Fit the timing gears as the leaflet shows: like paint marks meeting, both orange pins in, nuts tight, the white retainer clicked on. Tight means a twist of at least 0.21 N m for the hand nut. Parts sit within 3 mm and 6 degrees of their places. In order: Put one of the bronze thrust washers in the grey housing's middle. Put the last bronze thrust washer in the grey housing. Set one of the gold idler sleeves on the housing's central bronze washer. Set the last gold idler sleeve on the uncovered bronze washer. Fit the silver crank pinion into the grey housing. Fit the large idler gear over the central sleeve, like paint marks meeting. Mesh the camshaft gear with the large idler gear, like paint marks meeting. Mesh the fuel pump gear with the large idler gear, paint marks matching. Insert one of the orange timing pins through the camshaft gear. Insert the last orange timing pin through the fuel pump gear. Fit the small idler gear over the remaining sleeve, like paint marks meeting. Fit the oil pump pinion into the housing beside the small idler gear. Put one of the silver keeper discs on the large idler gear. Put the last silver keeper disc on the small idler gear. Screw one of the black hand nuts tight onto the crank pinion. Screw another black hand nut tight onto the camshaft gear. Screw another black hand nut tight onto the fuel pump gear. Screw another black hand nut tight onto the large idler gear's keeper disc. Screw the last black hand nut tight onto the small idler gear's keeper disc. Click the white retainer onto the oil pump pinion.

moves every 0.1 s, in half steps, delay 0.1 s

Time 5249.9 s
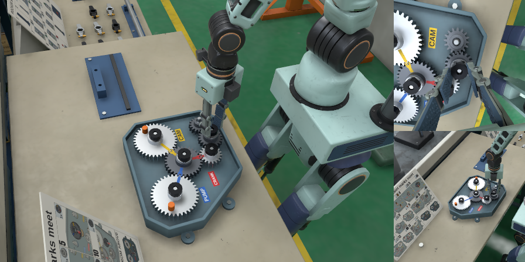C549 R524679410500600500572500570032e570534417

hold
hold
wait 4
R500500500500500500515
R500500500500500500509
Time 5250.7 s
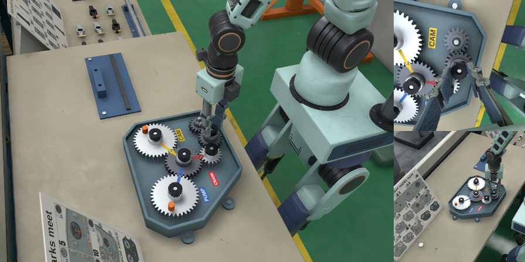C549 R524679410500600500572500570031e570534417

hold
hold
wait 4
R500500500500500500478
hold
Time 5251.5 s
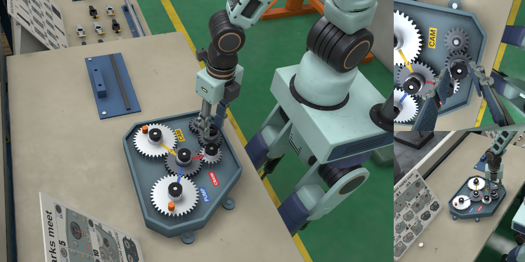C549 R524679410500600500572500570041e570534417

hold
hold
hold
hold
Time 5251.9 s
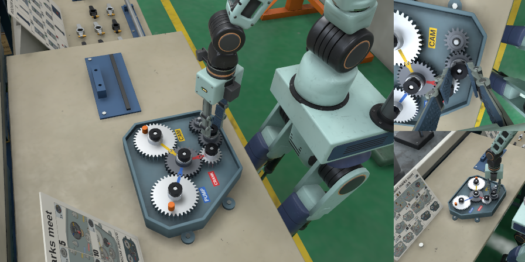C549 R524679410500600500572500570032e570534417

hold
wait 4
R500500500500500500514
R500500500500500500509
hold
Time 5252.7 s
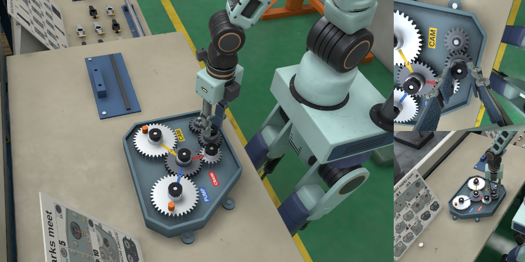C549 R524679410500600500572500570033e570534417

hold
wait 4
R500500500500500500478
hold
hold
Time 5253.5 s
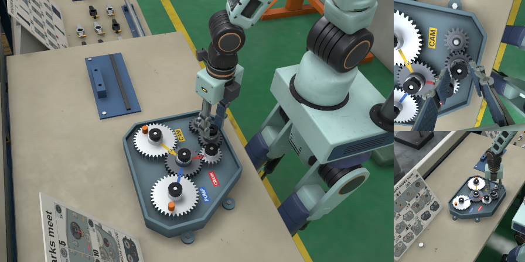C549 R524679410500600500572500570039e570534417

hold
hold
hold
hold
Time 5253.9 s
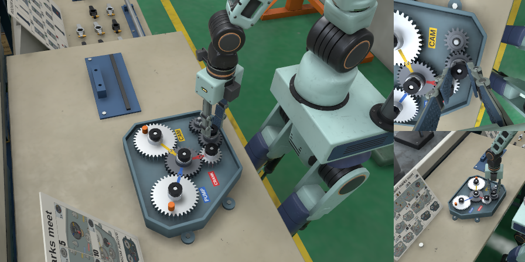C549 R524679410500600500572500570031e570534417

hold
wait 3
R500500500500500500514
R500500500500500500509
hold
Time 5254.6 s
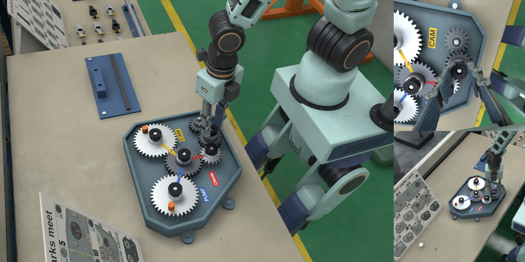C549 R524679410500600500572500570037e570534417

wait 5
R500500500500500500478
hold
hold
hold
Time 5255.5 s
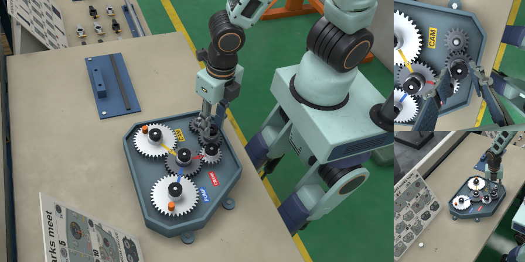C549 R524679410500600500572500570035e570534417

hold
hold
hold
hold
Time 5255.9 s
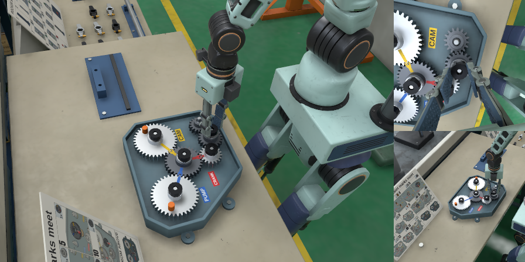C549 R524679410500600500572500570031e570534417

hold
hold
hold
R500500500500500500514
R500500500500500500509
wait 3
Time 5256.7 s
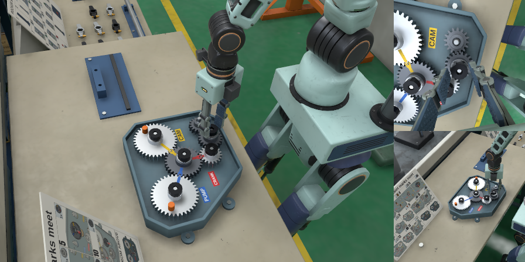C549 R524679410500600500572500570041e570534417

hold
hold
hold
R500500500500500500478
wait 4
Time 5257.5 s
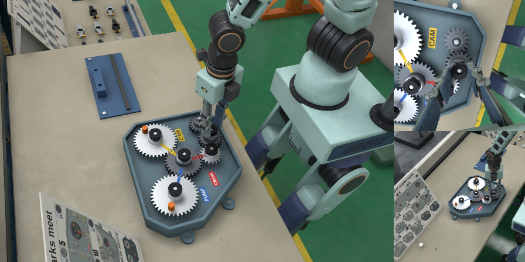C549 R524679410500600500572500570032e570534417

hold
hold
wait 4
R500500500500500500515
R500500500500500500509
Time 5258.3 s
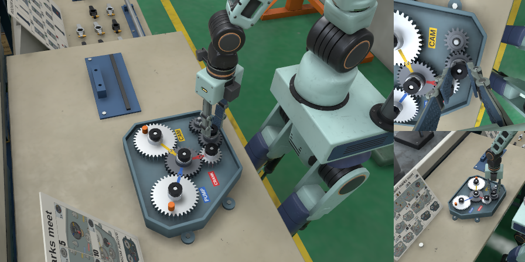C549 R524679410500600500572500570031e570534417

hold
hold
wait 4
R500500500500500500478
hold
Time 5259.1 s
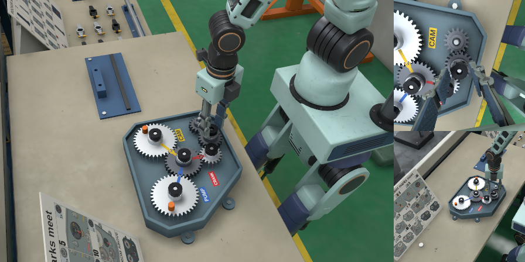C549 R524679410500600500572500570040e570534417

hold
hold
hold
hold
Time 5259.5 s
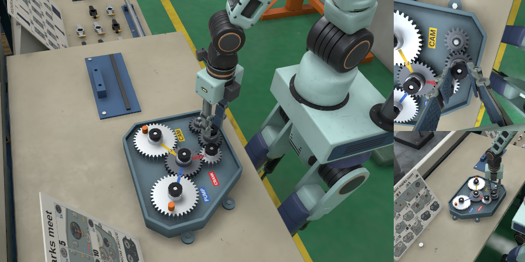C549 R524679410500600500572500570031e570534417

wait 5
R500500500500500500515
R500500500500500500509
hold
hold
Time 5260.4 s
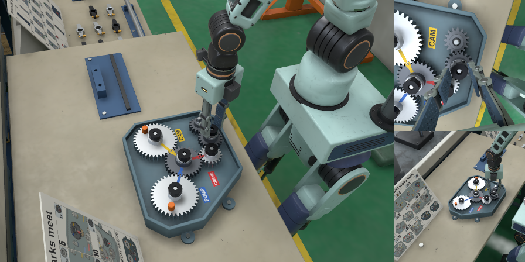C549 R524679410500600500572500570042e570534417

hold
hold
hold
hold
R500500500500500500478
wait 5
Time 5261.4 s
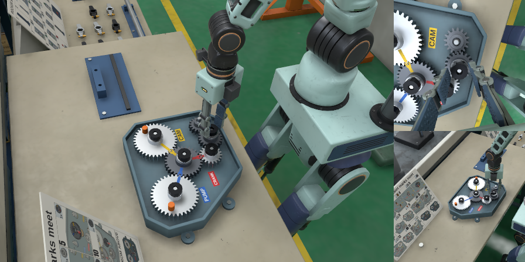C549 R524679410500600500572500570036e570534417

hold
hold
hold
hold
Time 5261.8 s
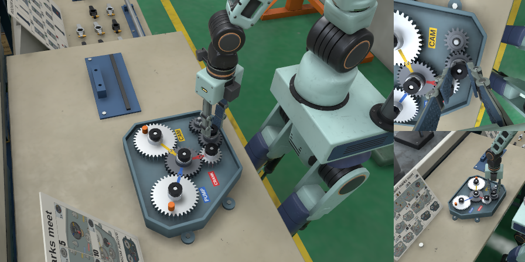C549 R524679410500600500572500570031e570534417

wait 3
R500500500500500500514
R500500500500500500509
hold
hold
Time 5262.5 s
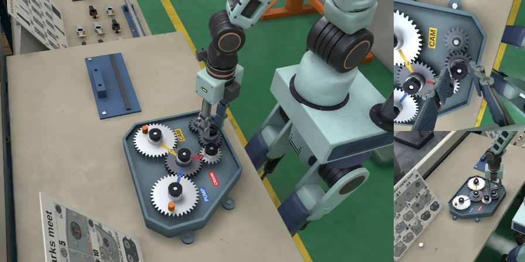C549 R524679410500600500572500570040e570534417

hold
hold
hold
hold
R500500500500500500478
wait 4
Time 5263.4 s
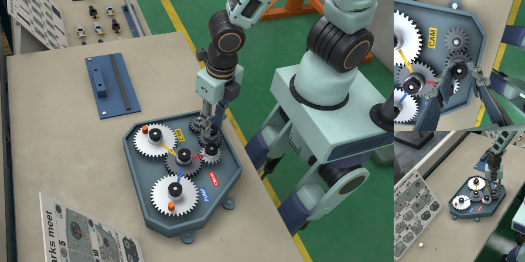C549 R524679410500600500572500570032e570534417

hold
hold
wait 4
R500500500500500500514
R500500500500500500509
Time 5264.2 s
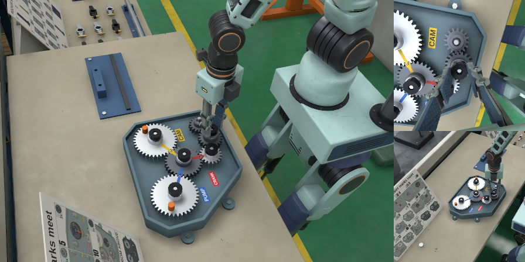C549 R524679410500600500572500570031e570534417

hold
hold
hold
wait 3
R500500500500500500478
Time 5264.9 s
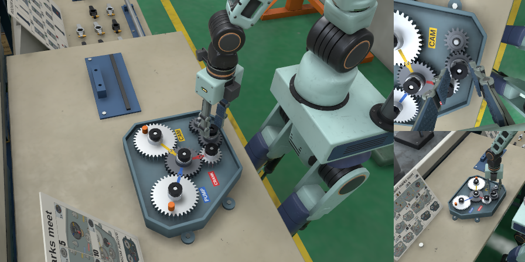C549 R524679410500600500572500570041e570534417

hold
hold
hold
hold
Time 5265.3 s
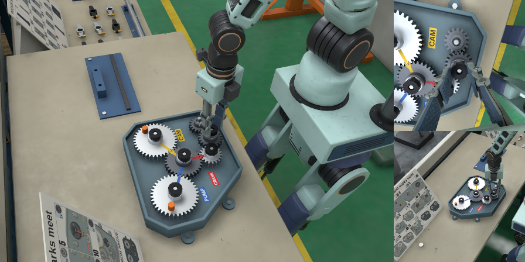C549 R524679410500600500572500570032e570534417

hold
hold
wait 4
R500500500500500500514
R500500500500500500509
